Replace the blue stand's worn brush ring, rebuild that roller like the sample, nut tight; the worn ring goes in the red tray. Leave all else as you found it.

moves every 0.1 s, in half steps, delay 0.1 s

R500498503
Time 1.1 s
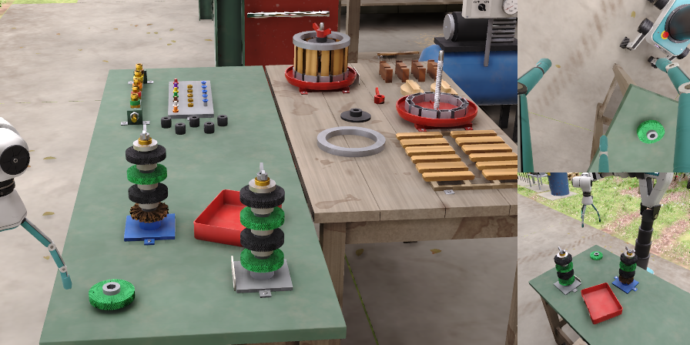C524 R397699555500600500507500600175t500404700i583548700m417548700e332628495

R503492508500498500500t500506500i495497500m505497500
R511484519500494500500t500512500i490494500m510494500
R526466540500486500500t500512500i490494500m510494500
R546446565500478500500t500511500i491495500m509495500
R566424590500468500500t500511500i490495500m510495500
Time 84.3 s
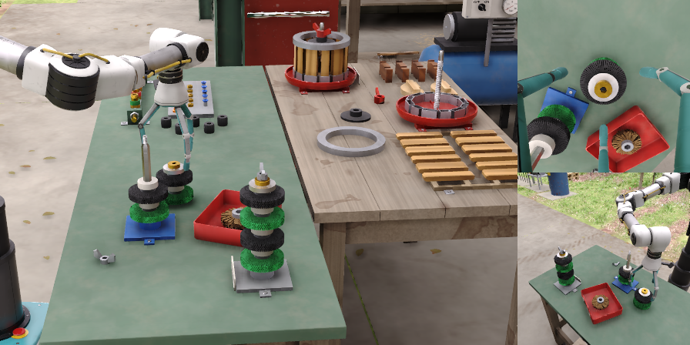C524 R450711737500600500600500502123t500431700i559534700m441534700e407635659

R498614501t500505500i496498500m503499500
R497618502t500503500i495497500m504498500
R497598502t500510500i487492500m514492500
R498574501t500503500i497498500m503498500
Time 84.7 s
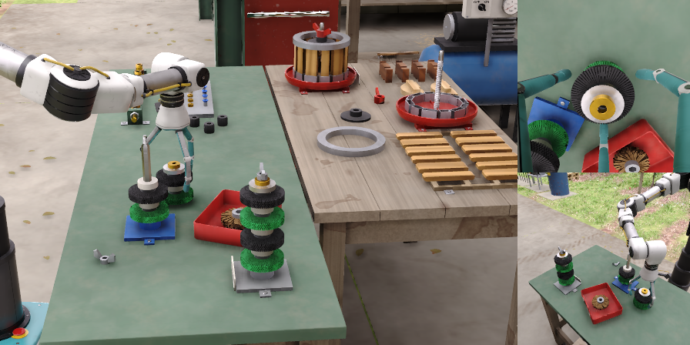C524 R450728737499600500600501502112t500437700i554531700m447531700e405641661

R498542501t500498500i503502500m496502500
R498520501t500495500
hold
hold
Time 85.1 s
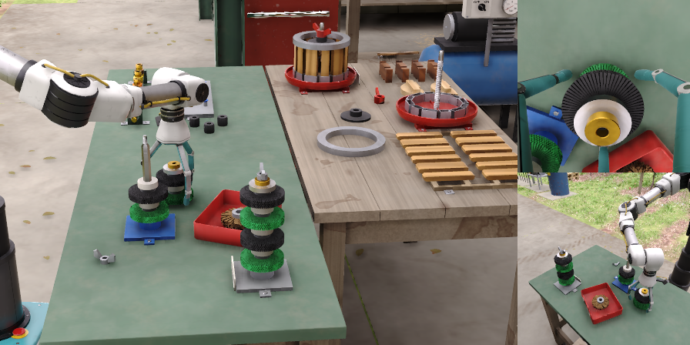C524 R450735737500600500600500502112t500437700i554531700m447531700e404645662

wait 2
R498500501t500505500i496498500m504498500
hold
R498502501t500505500i496498500m504498500
Rt500505500i496497500m504498500
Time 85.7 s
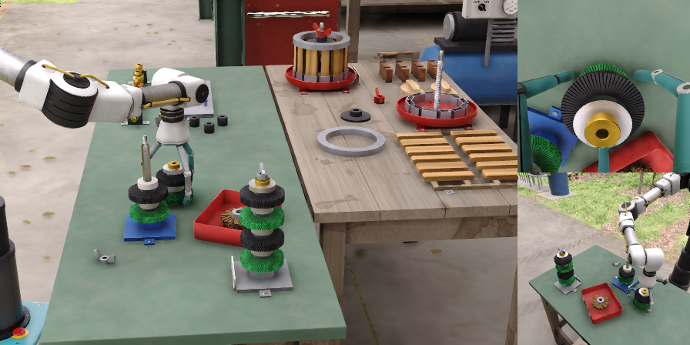C524 R450736737500600500600500502105t500441700i551530700m449530700e404646662

Rt500505500i496497500m504498500
Rt500505500i496498500m504497500
Rt500505500i496498500m504497500
Rt500505500i496498500m504497500
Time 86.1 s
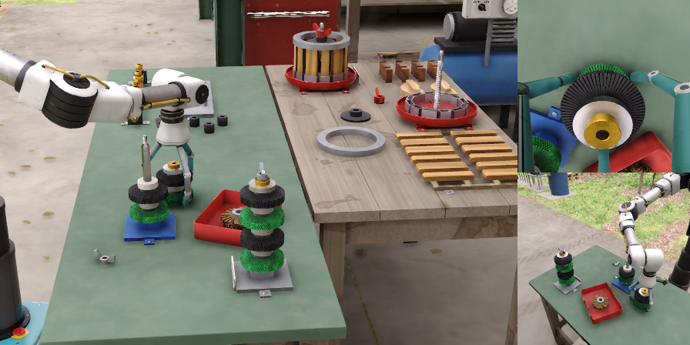C524 R450736737500600500600500502094t500447700i547527700m454527700e404646663

Rt500499500i496498500m504498500
Rt500499500i496497500m501500500
Rt500508499i491495499m509495499
R498496504t500518498i480489497m520489497
R497486502t500524496i472484494m529484494
R498470501499502498500t500522497
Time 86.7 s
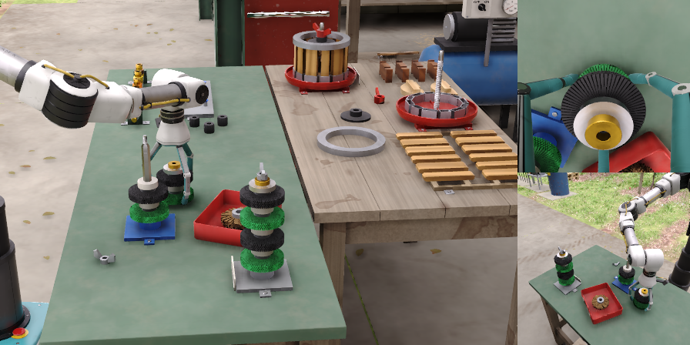C524 R450736737500600500600500502086t500451699i542525699m457525699e404646663

R498444497i472483494m528483494
R495418489
R491388480500504500500m528483495
R488368469500506500500
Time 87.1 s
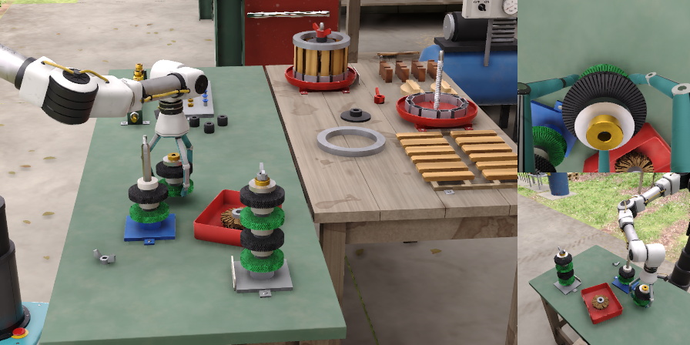C524 R449728736501600500600499501085t500452699i542525699m458525699e405643661

R485354462500506500500
R483350455500508500500
R482350454498508501500
R484348453498508501500e494440450
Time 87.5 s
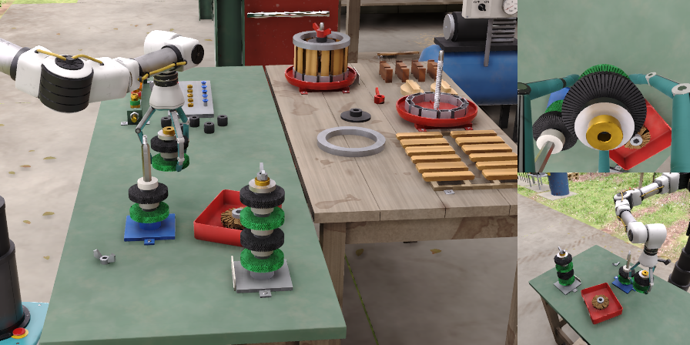C524 R448707730501600500600499497085t500452699i542525699m458525699e405634653

R484348453498508501500e493442456
R483350451498508501500e490442455
R479360446500510500500e487440453
R478374437500510500500e481428445
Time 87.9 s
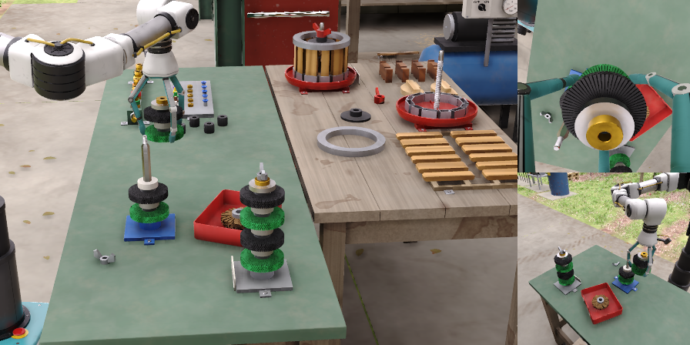C524 R445685723501600500600499493085t500452699i542525699m458525699e404624645

R473406424498512501500e469432431
R469438411500514503500e456446421
R466470404500516503500
R468488405501516502500
